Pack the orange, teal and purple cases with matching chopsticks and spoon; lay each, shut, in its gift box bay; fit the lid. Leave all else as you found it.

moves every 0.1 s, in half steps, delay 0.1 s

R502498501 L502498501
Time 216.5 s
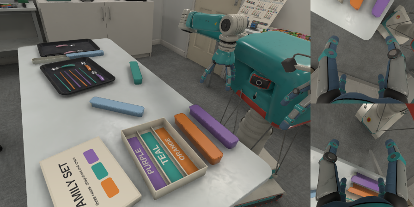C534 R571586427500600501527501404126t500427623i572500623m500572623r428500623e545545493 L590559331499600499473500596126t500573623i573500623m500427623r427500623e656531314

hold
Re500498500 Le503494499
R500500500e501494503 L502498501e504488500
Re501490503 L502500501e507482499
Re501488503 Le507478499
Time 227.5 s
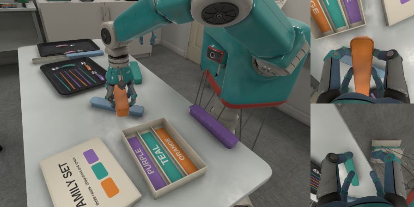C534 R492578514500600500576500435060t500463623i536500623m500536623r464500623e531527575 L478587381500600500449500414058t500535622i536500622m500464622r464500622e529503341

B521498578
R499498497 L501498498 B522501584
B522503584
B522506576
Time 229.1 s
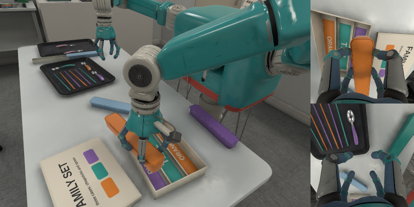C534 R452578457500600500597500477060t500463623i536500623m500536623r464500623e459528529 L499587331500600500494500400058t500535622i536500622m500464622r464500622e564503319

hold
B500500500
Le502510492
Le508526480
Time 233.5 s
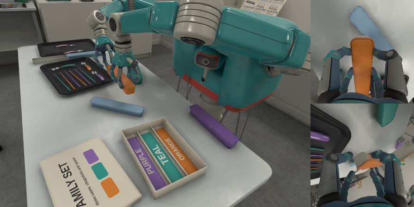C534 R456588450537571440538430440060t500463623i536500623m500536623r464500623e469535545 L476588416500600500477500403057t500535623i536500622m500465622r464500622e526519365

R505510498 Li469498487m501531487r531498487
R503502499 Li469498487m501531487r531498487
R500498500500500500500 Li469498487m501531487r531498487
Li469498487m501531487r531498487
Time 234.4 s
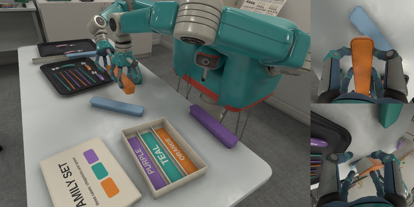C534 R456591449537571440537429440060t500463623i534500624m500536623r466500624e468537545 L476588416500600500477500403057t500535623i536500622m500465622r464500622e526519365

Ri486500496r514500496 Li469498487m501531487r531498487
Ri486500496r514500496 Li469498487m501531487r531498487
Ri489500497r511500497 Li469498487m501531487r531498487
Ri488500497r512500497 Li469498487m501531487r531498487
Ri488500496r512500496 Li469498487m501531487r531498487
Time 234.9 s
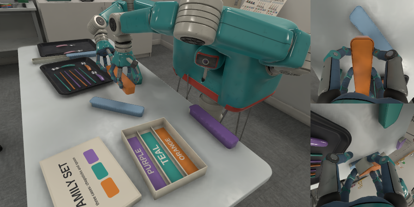C534 R456591450537571440537430440060t500463623i523500623m500536623r477500623e468537545 L476588416500600500477500403057t500535623i536500622m500465622r464500622e526519365

Li469498487m501531487r531498487
Li469498487m501531487r531498487
Li469498487m501531487r531498487
Li469498487m501531487r531498487
Li469498487m501531487r531498487
R502498501 Li469498487m501531487r531498487
R500498504 L504496497i469498487m501531487r531498487
R498498508 L505496494i469498487m501531487r531498487
R495496509 L506498492i469498487m501531487r531498487
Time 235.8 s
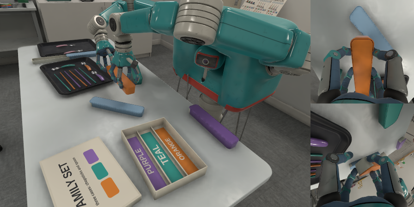C534 R456592450537571440537429440060t500463623i523500623m500536623r478500623e468537545 L476588415500600500477500403057t500535623i536500622m500465622r464500622e526519365

R492496516e504490502 L512498486i469498487m501531487r531498487
R485498528 L519498472i469498487m501531487r531498487
R480498539 L524496463i469498487m501531487r531498487
R478498542 L526496459i469498487m501531487r531498487
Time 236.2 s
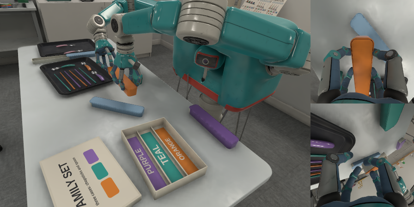C534 R454591454537571440537429440060t500463623i512500619m500537623r488500619e469535546 L479588411500600500477500403057t500535623i536500622m500465622r464500622e528518360

R475498543i499500500r501500500 L527496458i469498487m501531487r531498487
R475496543 L527498458i469498487m501531487r531498487
R479496541 L525498461i469498487m501531487r531498487
R481498535 L522496466i469498487m501531487r531498487
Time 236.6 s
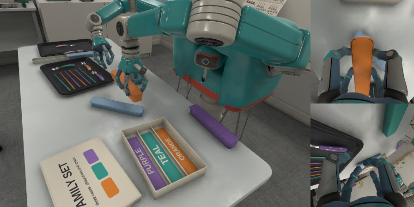C534 R448591463537571440537429440060t500463623i511500619m500537623r489500619e472533549 L484588402499600500477500403057t500535623i536500622m500465622r464500622e532515350

R486498527 L517496475i469498487m501531487r531498487
R493498514 L509498487i469498487m501531487r531498487
Li469498487m501531487r531498487
Li469498487m501531487r531498487
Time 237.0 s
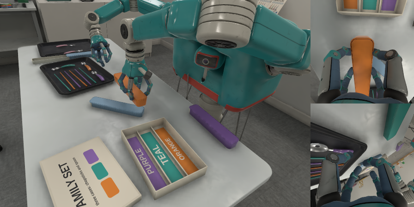C534 R444591469537571440537429440060t500463623i511500619m500537623r489500619e474533550 L488588397499600500477500403057t500535623i536500622m500465622r464500622e535514345

L502496501i469498487m501531487r531498487
Li469498487m501531487r531498487
Li469498487m501531487r531498487
R508496489i526500504r474500504 Li469498487m501531487r531498487
R522494466 Li469498487m501531487r531498487
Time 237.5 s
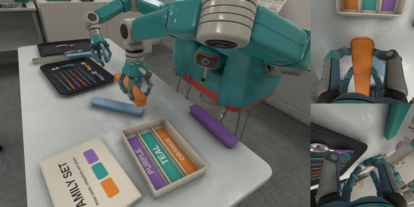C534 R445592468537571440537429440060t500463623i512500619m500537623r489500619e473533550 L488588396500600500477500403057t500535623i536500622m500465622r464500622e535514345

R533494445r478500503 Li469498487m501531487r531498487
R540494433i510500501 Li469498487m501531487r531498487
R545494427e475510474 Li469498487m501531487r531498487
R545492427e472510467 Li469498487m501531487r531498487
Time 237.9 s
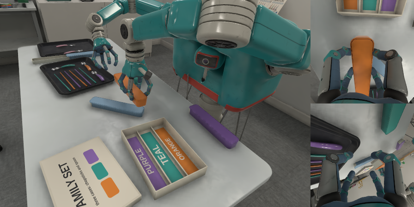C534 R452591456537571440537429440060t500463623i536500623m500537623r464500623e471535548 L488588396500600500477500403057t500535623i536500622m500465622r464500622e535514345

R545492427e473514470 Li469498487m501531487r531498487
R545494427e470514462 Li469498487m501531487r531498487
R539494435 Li469498487m501531487r531498487
R531494451 Li469498487m501531487r531498487
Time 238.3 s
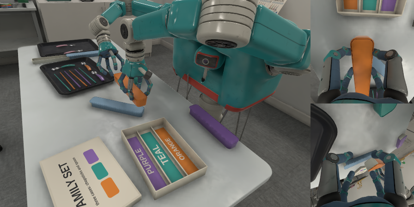C534 R462590440537571440538430440060t500463623i537500623m500537623r463500623e465537540 L488588396500600500477500403057t500535623i536500622m500465622r464500622e535514345

R521496468498498499500 Li469498487m501531487r531498487
R510496485 Li469498487m501531487r531498487
R505496496500500500500 Li469498487m501531487r531498487
Li469498487m501531487r531498487
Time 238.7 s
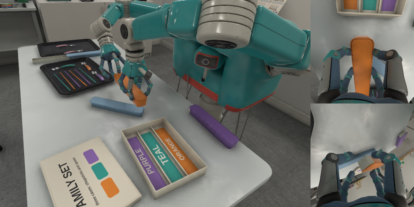C534 R466590433538571440538429440060t500463623i537500623m500537623r463500623e461539535 L488588396500600500477500403057t500535623i536500622m500465622r464500622e535514345

R502498501 Li469498487m501531487r531498487
Li469498487m501531487r531498487
Li469498487m501531487r531498487
R505498498 Li469498487m501531487r531498487
R512500490 Li469498487m501531487r531498487
R516500483 Li469498487m501531487r531498487
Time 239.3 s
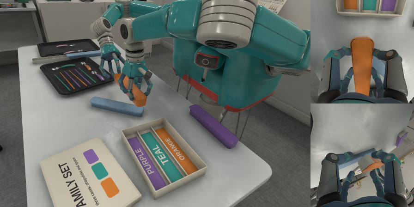C534 R466590433538571440538429440060t500463623i537500623m500537623r463500623e461539535 L488588396500600500477500403057t500535623i536500622m500465622r464500622e535514345

R516500483 Li469498487m501531487r531498487
R511498488 Li469498487m501531487r531498487
R505498494 Li469498487m501531487r531498487
Li469498487m501531487r531498487
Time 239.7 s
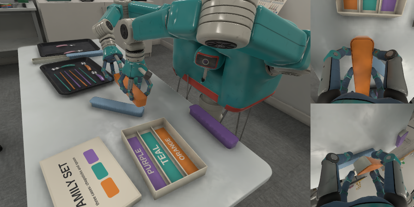C534 R469590430538571440538429440060t500463623i537500623m500537623r463500623e459540532 L488588396500600500477500403057t500535623i536500622m500465622r464500622e535514345

Li469498487m501531487r531498487
Li469498487m501531487r531498487
Ri492500502r507500502 Li469498487m501531487r531498487
Ri493500502 Li469498487m501531487r531498487
Ri487500498r512500498 Li469498487m501531487r531498487
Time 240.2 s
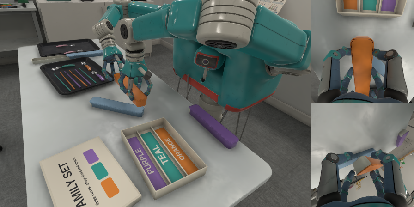C534 R469591430538571440538429440060t500463623i534500624m500537623r466500624e459540532 L488588396500600500477500403057t500535623i536500622m500465622r464500622e535514345

Ri485500496r514500496 Li469498487m501531487r531498487
Ri486500495r514500496 Li469498487m501531487r531498487
Ri487500496r512500497 Li469498487m501531487r531498487
Ri486500494r513500496 Li469498487m501531487r531498487
Ri486500495 Li469498487m501531487r531498487
Li469498487m501531487r531498487
Li468498487m501531487r531498487
Ri487500495 Li468498487m501531487r531498487
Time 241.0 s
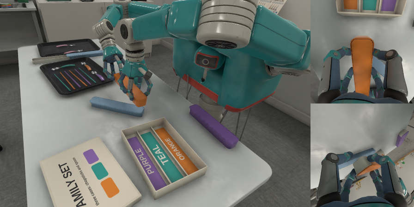C534 R469591430538571440538429440060t500463623i524500623m500537623r474500623e459540532 L488588396500600500477500403057t500535623i536500622m500465622r464500622e535514344

Li469498487m501531487r531498487
Li469498487m501531487r531498487
Li469498487m501531487r531498487
Li469498487m501531487r531498487
Li468498487m501531487r531498487
R500496504 Li468498487m501531487r531498487
R499496506 Li469498487m501531487r531498487
R498498508 Li469498487m501531487r531498487
R496498507 Li468498487m501531487r531498487
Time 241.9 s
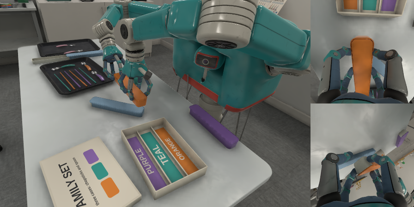C534 R469590430538571440538429440060t500463623i523500622m500537623r475500623e460540533 L488587396500600500477500403057t500535623i536500622m500465622r464500622e535514344

R494498511 Li468498487m501531487r531498487
R493496512 Li468498487m501531487r531498487
R493496514 Li468498487m501531487r531498487
R495498513i492500496 Li468498487m501531487r531498488
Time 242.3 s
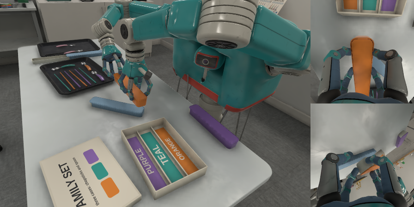C534 R467590433538571440538429440060t500463623i518500621m500537623r480500621e461540534 L488587396500600500477500403057t500535623i536500622m500465622r464500622e535514344

R499498506i494500498r506500498 Li469498487m501531487r531498487
Ri497500499r503500499 Li469498487m501531487r531498487
Li468498487m501531487r531498487
Li468498487m501531487r531498487
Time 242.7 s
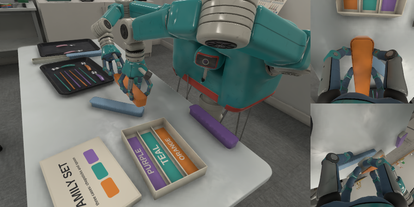C534 R466590434538571440538429440060t500463623i510500618m500537623r488500619e461540536 L488588396500600500477500403057t500535623i536500622m500465622r464500622e535514345

R502490501499494506500 Li468498487m501531487r531498487
R502478501497484519500 Li469498487m501531487r531498487
R503468499498470530500 Li469498487m501531487r531498487
R503462499497458539500e494480486 Li468498487m501531487r531498487
